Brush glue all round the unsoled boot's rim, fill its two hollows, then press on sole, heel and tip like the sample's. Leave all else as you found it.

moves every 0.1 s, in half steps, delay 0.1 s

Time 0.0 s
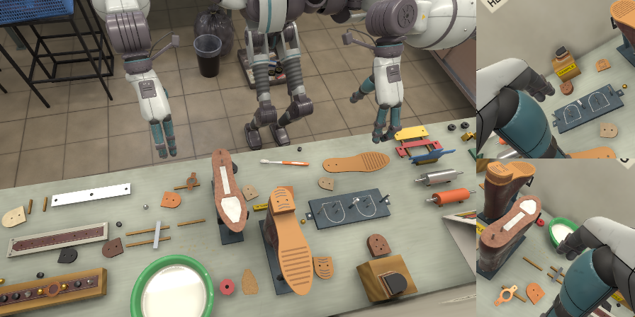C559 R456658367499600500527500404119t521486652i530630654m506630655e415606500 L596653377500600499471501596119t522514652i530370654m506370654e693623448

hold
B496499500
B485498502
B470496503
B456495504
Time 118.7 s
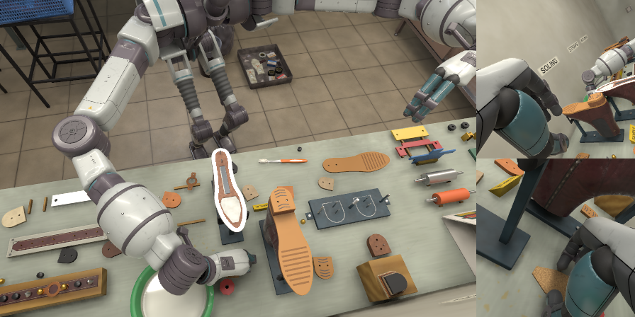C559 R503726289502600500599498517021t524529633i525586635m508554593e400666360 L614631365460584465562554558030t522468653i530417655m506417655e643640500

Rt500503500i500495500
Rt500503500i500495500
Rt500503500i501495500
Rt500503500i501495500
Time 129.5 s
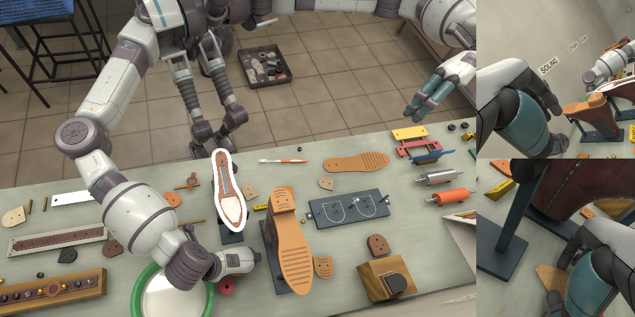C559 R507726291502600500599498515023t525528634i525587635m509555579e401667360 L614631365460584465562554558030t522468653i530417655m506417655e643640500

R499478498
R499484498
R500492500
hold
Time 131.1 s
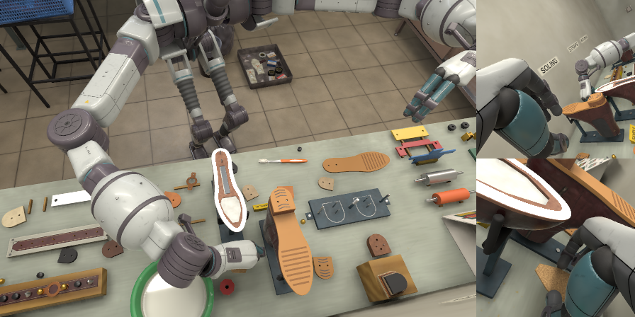C559 R507704290502600500599498515023t525528634i525587635m509555579e402658360 L614631365460584465562554558030t522468653i530417655m506417655e643640500

R503418495
R503414497
R502414499
R502410499e519458497
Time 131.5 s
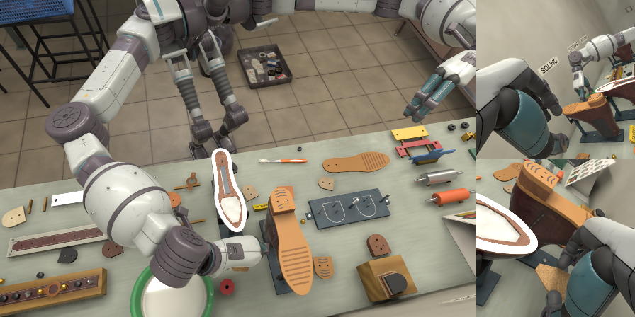C559 R507687288502600500599498515023t525528634i525587635m509555579e405651359 L614631365460584465562554558030t522468653i530417655m506417655e643640500

R500412500e519456497
R500428500e513462500
R500452500
R499476498
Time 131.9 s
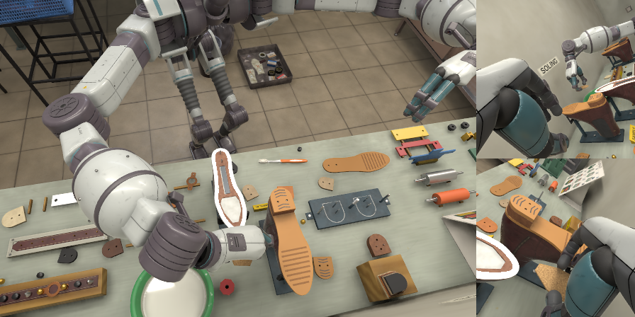C559 R508669289502600500599498515023t525528634i525587635m509555579e408643359 L614630366460584465562554557030t522468653i530417655m506417655e643640500

R502488499
hold
hold
hold
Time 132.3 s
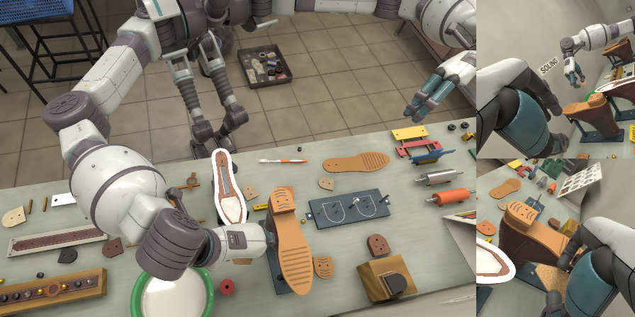C559 R507665288502600500599498515023t525528634i525587635m509555579e409641359 L614631365460584465562554558030t522468653i530417655m506417655e643641500

B500501499
B500504497
B499507495
B499510492
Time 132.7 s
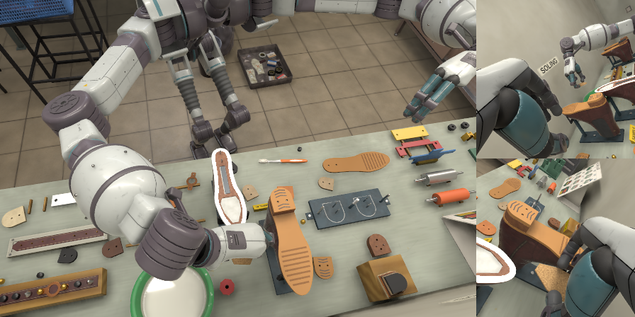C559 R507666288502600500599498515023t525528634i525587635m509555579e409641359 L614631365459584465562554557030t522468653i530417655m506417655e643641499

B499513490
B498516488
B498519486
B498521483
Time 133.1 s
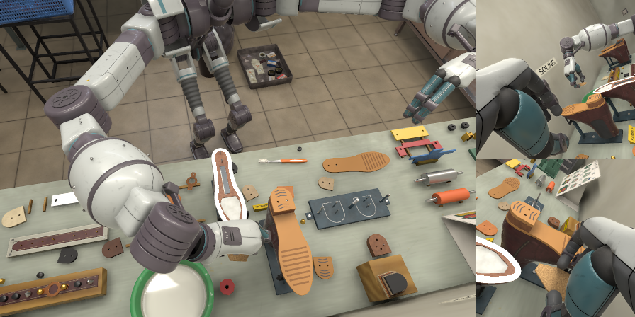C559 R505666290502600500599498512023t525528634i525587635m509555579e408641364 L614631364458584466563554556030t522468653i530417655m506417655e647641497

B498523481
R500500500 B497526480
B497529479
B497531477
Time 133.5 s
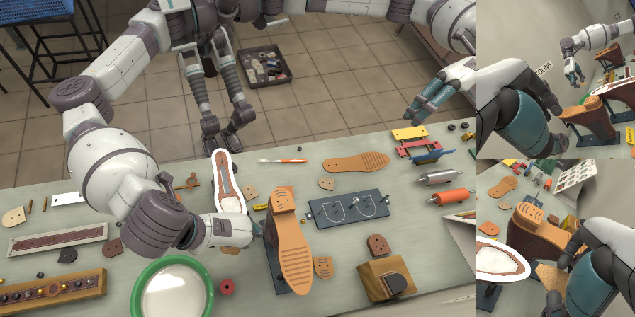C559 R500666294502600500600498506023t525528634i525587635m509555579e408641373 L613631362457584468566554552030t522468653i530417655m506417655e654641493

B498532475
B497534473
B497535472
B497537471
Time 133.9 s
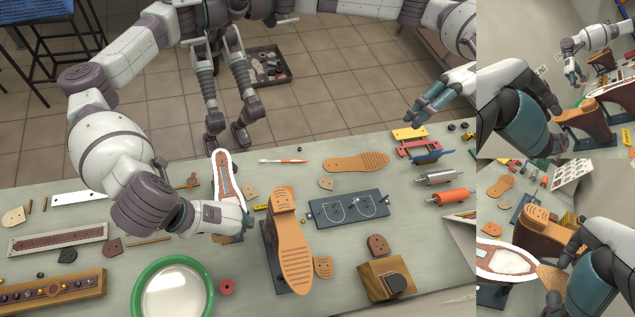C559 R495665300502600500600498499023t525528634i525587635m509555579e409641385 L613631359454584472570554547030t522468653i530417655m506417655e663641487

B497538471
B497539470
B497539470
B497540469
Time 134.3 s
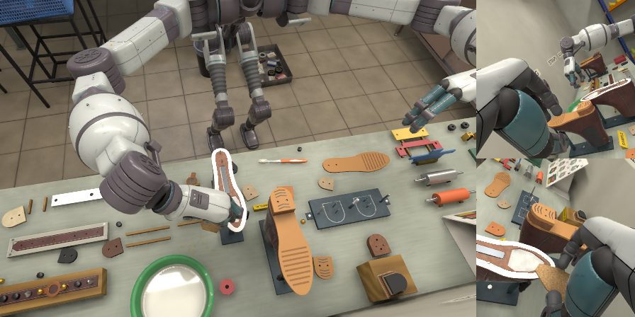C559 R490665307502600499600498491023t525528634i525587635m509555579e411641400 L612631357452584475574554541030t522468653i530417655m506417655e673641479

B496540469
B496540469
B497540469
B497539469
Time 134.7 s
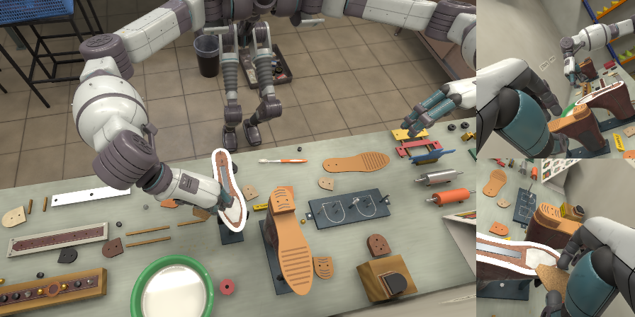C559 R484666316502600499598498481023t525528634i525587635m509555579e414641415 L610631353450584480577554534030t522468653i530417655m506417655e682641470

B497539470
B497538471
B497537472
B497535473
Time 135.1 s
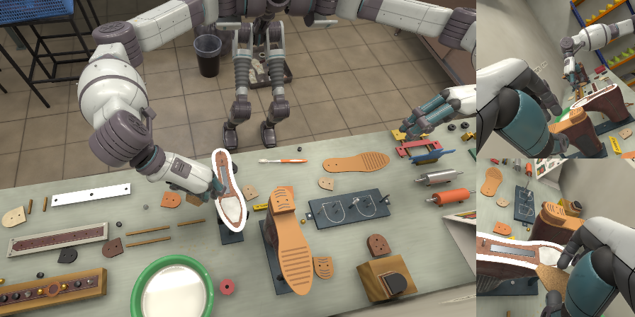C559 R479666324502600499596498472023t525528634i525587635m509555579e419641430 L608631350448584485580554526030t522468653i530417655m506417655e691641459

B497533474
B497532475
B497530476
B497528478
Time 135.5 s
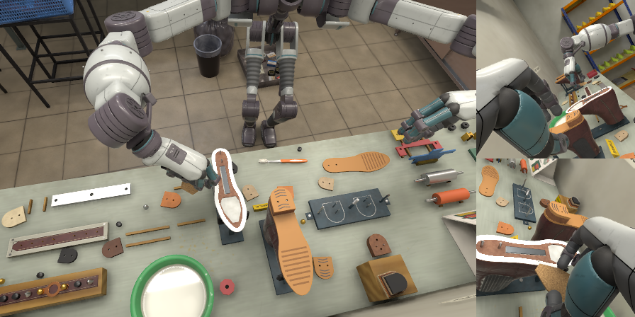C559 R476665332502600499594498465023t525528634i525587635m509555579e424641442 L607631347447584489582554520030t522468653i530417655m506417655e698641450

B498525480
B498523482
B498521484
B498518486
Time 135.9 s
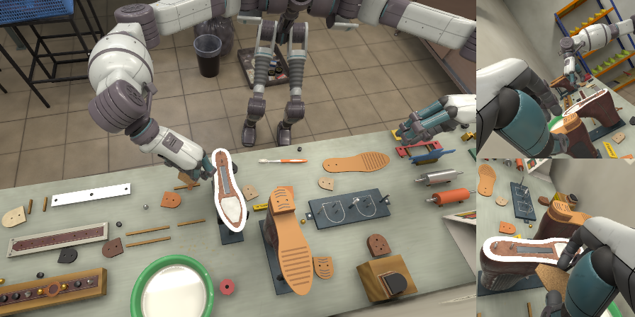C559 R474665339502600499591498459023t525528634i525587635m509555579e429641451 L605631346447584492583554515030t522468653i530417655m506417655e702641442

B499515488
B499512491
B499509493
B499506495
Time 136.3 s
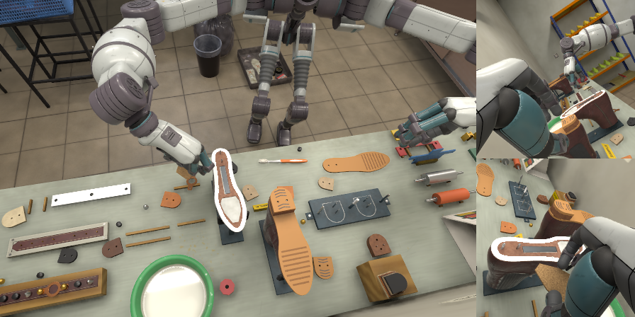C559 R473665342502600499590498456023t525528634i525587635m509555579e432641456 L604631345447584494583554512030t522468653i530417655m506417655e705641438

B499504497
hold
hold
hold
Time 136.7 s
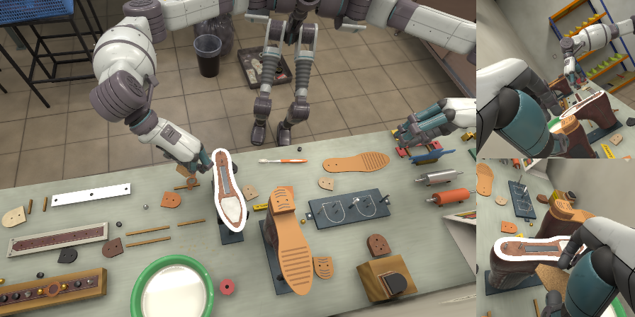C559 R472665343502600499589498455023t525528634i525587635m509555579e433641458 L604631344447584495584554511030t522468653i530417655m506417655e705641437

hold
R502498499500504500500
R503496497500510500500
R507496496500518500500
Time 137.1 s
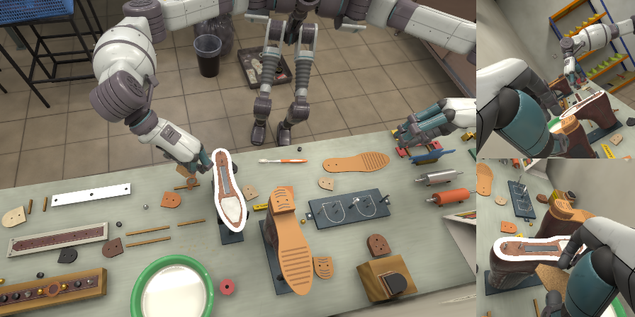C559 R473665343502600499589498454023t525528634i525587635m509555579e433641458 L604631344447584495584554511030t522468653i530417655m506417655e705641437

R510498494500524500500
R514500488500532500500
R517502486500536500500
R518506487500538500500e487490519
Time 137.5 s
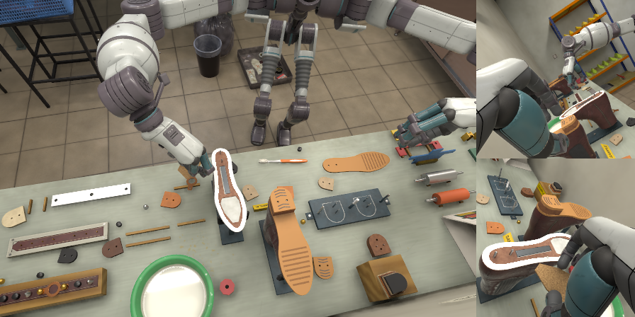C559 R475665342501600499579498439023t525528634i525587635m509555579e431641460 L604631344447584495584554511030t522468653i530417655m506417655e705641437

R518508487500538500500e490486516
R517508486499538498500t499504498e492486515
R517508486497538500500
R517510486498538501500
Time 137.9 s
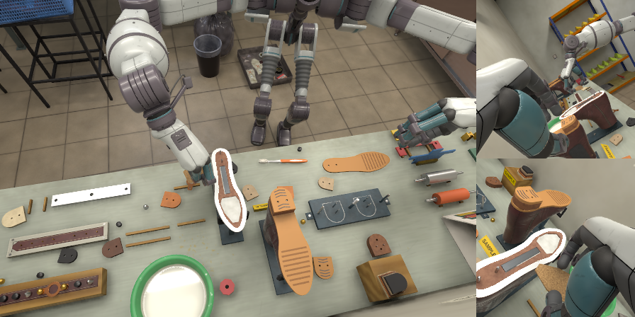C559 R478666339501600499561499421023t525528634i525587635m509555579e429638463 L604631344446584495584554511030t522468653i530417655m506417655e705640437

R518510487500538500500
R518508487500538500500
R518508487500538500500
R518508487500538500500e512476492
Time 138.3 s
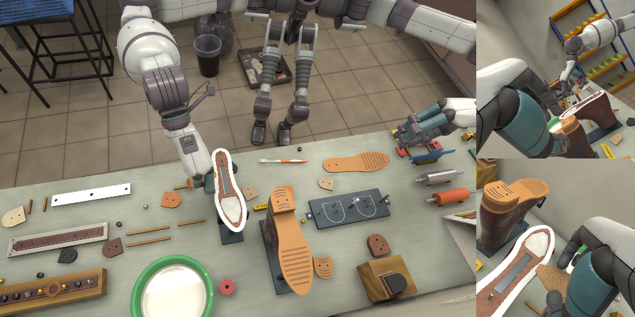C559 R482668336501600499536498407023t524528633i525587636m509555579e429635463 L604631344447584495584554511030t522468653i530417655m506417655e705641437

R518506484498538501500
R518506484498538501500
R520506486500538500500
R518506487500538500500
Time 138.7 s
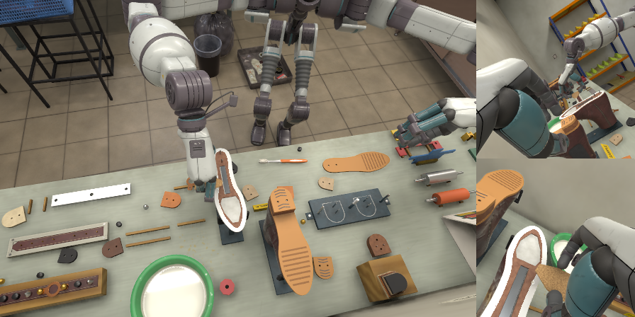C559 R485670333501600498508498400023t524528633i525588636m509555579e433631461 L604631344447584495584554511030t522468653i530417655m506417655e705641437

R520506486500538500500
R518506484500538500500e532480473
R520504483501538502500e538476470
R520502486500538503500e539478469
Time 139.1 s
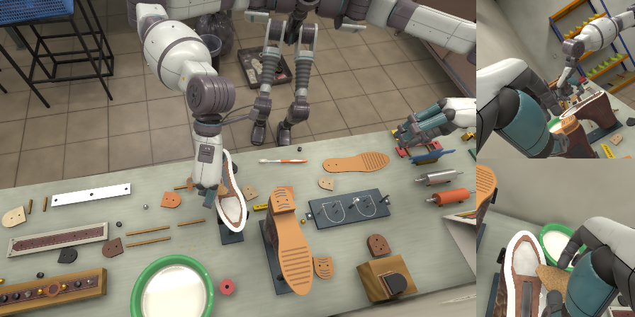C559 R490671329501600498476498403023t524528633i525588636m509555579e438628456 L604631344447584495584554511030t522468653i530417655m506417655e705641437

R520502486500538503500
R518504484501538502500
R520504483500540500500
R518504484500540500500
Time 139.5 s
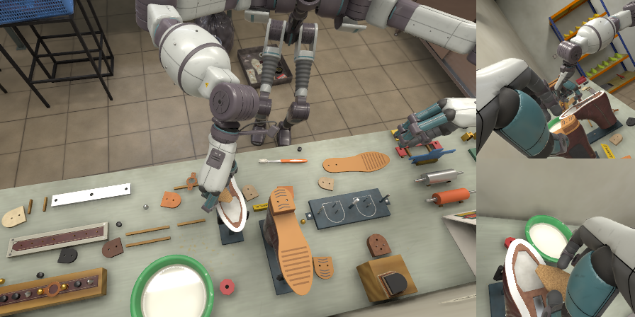C559 R493671326500600498453498412023t524528633i525588636m509555579e447624449 L604631344447584495584554511030t522468653i530417655m506417655e705641437

R520504486501538502500e555486463
R520504486501538502500
R521504485500538503500
R518508484500538503500
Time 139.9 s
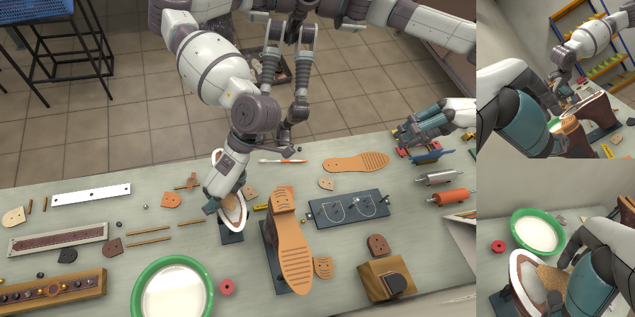C559 R497672323500600498429499429023t524528633i525588636m509555579e458622442 L604631344447584495584554511030t522468653i530417655m506417655e705641437

R515510487501536502500
R512512490500532500500
R510510494500528500500e543502476
R506508495501520502500e535500483
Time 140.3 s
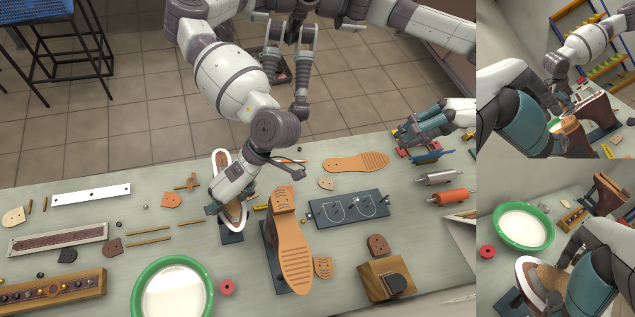C559 R501674320499600498413499452023t524528633i525588636m509555579e469623435 L604631344447584495584554511030t522468653i530417655m506417655e705641437

R503506497500514503500e524502488
hold
hold
hold
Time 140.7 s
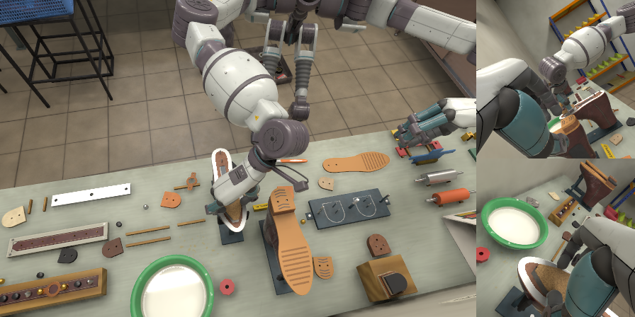C559 R502676319498600498407498464023t524528633i525588636m509555579e475624432 L604631344447584495584554511030t522468653i530417655m506417655e705641437

hold
Rt500503499
R500504500
R499508498500502503500
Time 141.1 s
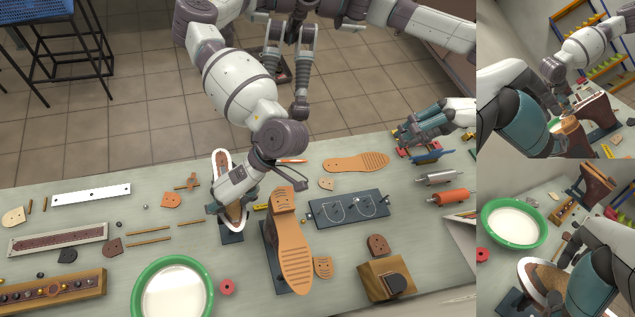C559 R502675319498600498407498464023t524528633i525587636m509555579e474624432 L604631344447584495584554511030t522468653i530417655m506417655e705641437

R499510498500504503500
R502510499500502503500
R500510500
R500510500498500501500
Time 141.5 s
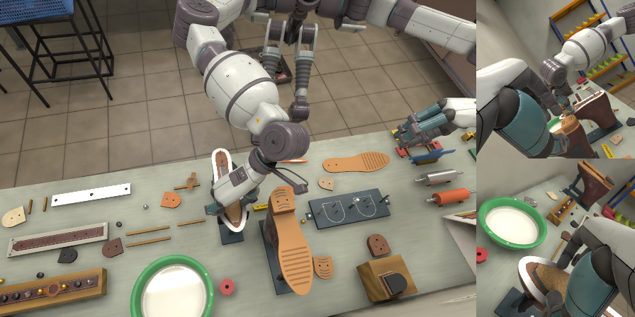C559 R502677319496600498406496466023t524528633i525587636m509555579e475625432 L604631344447584495584554511030t522468653i530417655m506417655e705641437

R500508500
R500508500
R500500500
hold
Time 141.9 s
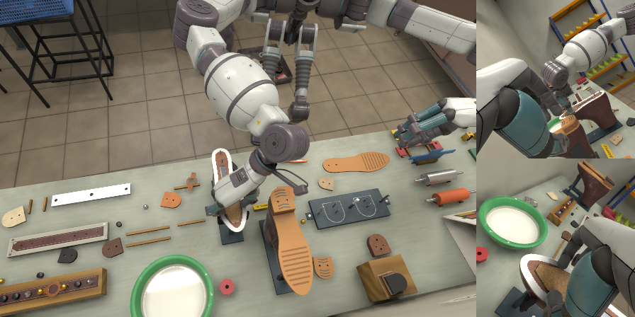C559 R502679319496600497406495466023t524528633i525587636m509555579e475625431 L604631344447584495584554511030t522468653i530417655m506417655e705641437

hold
hold
hold
hold
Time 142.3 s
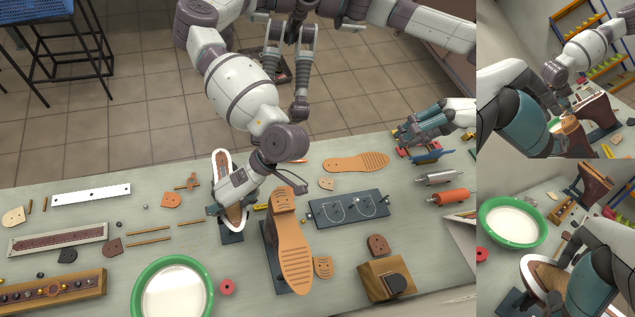C559 R502679319496600497406495466023t524528633i525587636m509555579e475625431 L604631344447584495584554511030t522468653i530417655m506417655e705641437

Rt500502499i500496498
Rt500501500i500498500
Rt500499500i500501500
hold
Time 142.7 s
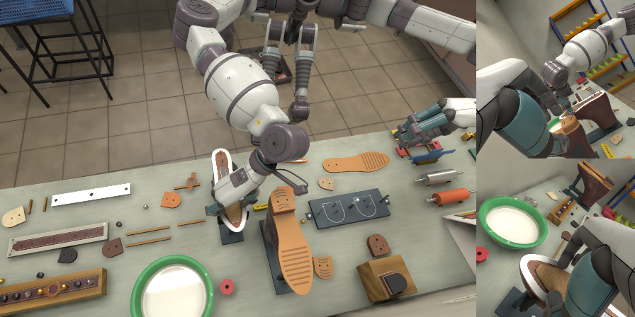C559 R502679319496600497406495466023t524528634i525588636m509555579e475625431 L604631344447584495584554511030t522468653i530417655m506417655e705641437

Rt500498500i500502500
hold
Rt500496500i500503500
Rt500495501i500504500
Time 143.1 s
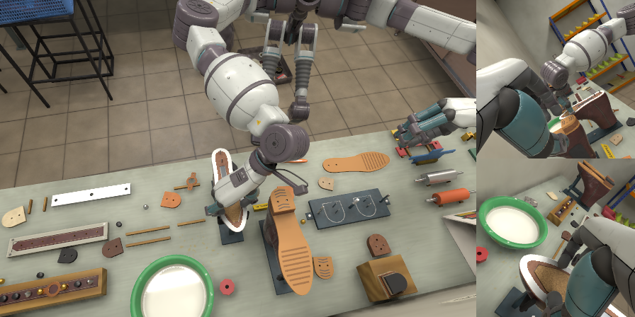C559 R502679319496600497406495466025t524526633i525589636m509555579e475625431 L604631344447584495584554511030t522468653i530417655m506417655e705641437

hold
hold
hold
Rt500499501
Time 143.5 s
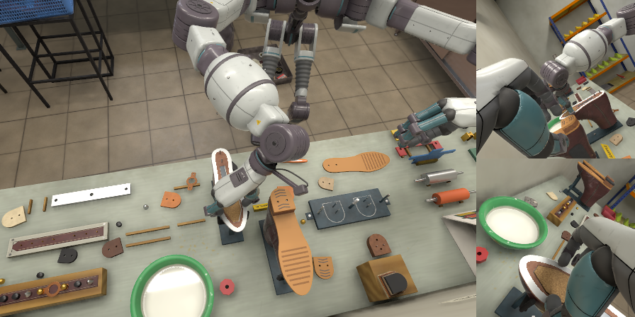C559 R502678319496600497406495466031t524522634i525593636m509555579e475625431 L604631344447584495584554511030t522468653i530417655m506417655e705641437

hold
hold
R500500500
R500494500
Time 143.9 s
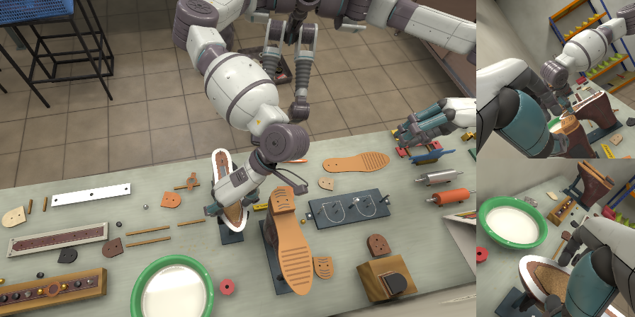C559 R502678319496600497406495466031t524522634i525593636m509555579e475625431 L604631344447584495584554511030t522468653i530417655m506417655e705641437

R500484500
R500470500t500501499m500499503
R500462500t500502498m500500507
R500468500i499500499m500498509
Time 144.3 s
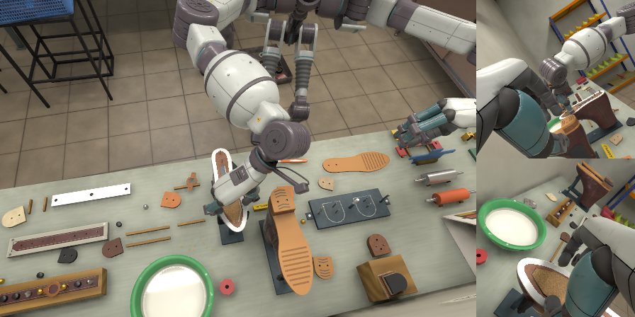C559 R502675319496600497406495466032t524522635i525593636m509555580e475624432 L604631344447584495584554511030t522468653i530417655m506417655e705641437

R500478500m500500509
R499488498m500500506
Rm500501504
R500500500
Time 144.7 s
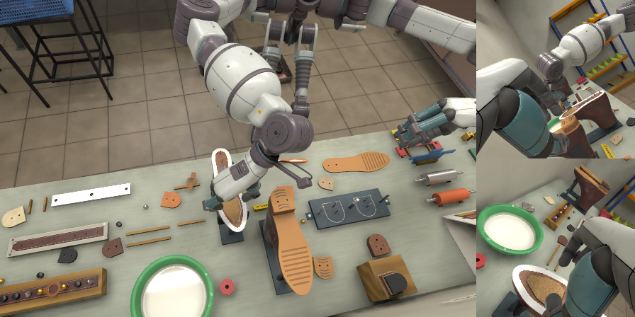C559 R502670319496600497406495466029t524524633i524593635m509554590e476622432 L604631344447584495584554511030t522468653i530417655m506417655e705641437

hold
Li500499500
Lt500505501i500493502m500505497
Lt499518503i497478503m501520483
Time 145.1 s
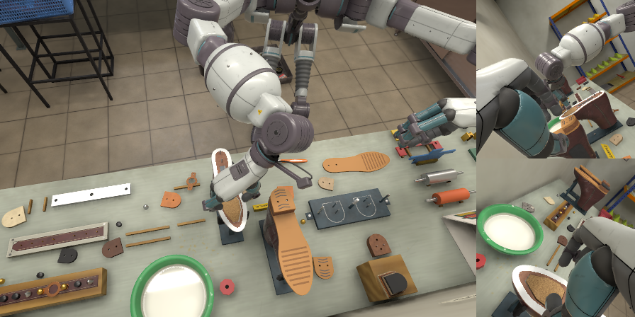C559 R502670319496600497406495466030t524524633i524593635m509554592e476622432 L604631344447584495584554511031t522468653i530417655m506417655e705641437

Lt499534501i494468501m502526463
Lt500536498i493464496m502522452
Lt501528496i495476495m502509463
Lm501500479
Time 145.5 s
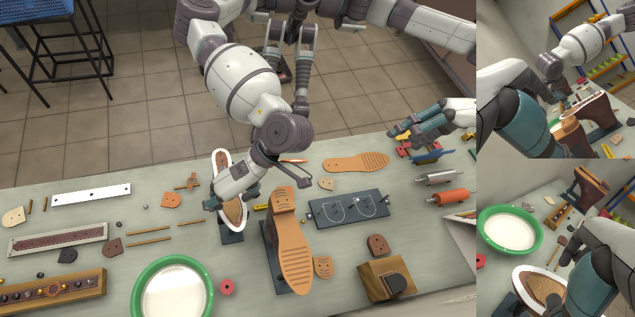C559 R502670319496600497406495466030t524524633i524593635m509554592e476622432 L604631344447584495584554511065t521499655i524382656m508444616e705641437

Lm500500490
Lm500500495
L500502500t500495501i500501500
R493494504500496500500 L501508504502496499500t500492501i500504501
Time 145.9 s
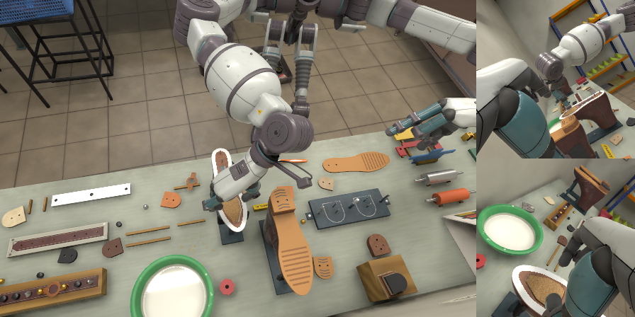C559 R502670319496600497406495466030t524524633i524593635m509554592e476622432 L604631344447584495584554511084t522513652i522371653m508446594e705641437

R482486510500490500500 L502516509500490497500t500489501i500507502
R464474520502482499500e449480533 L503528516500484494500t500490500i500509501
R451466529502476499500e431478546 L504540523501478492500t500490500i500511501
R436460536500470497500e412482560 L506552529502472490500t500490500i500511500
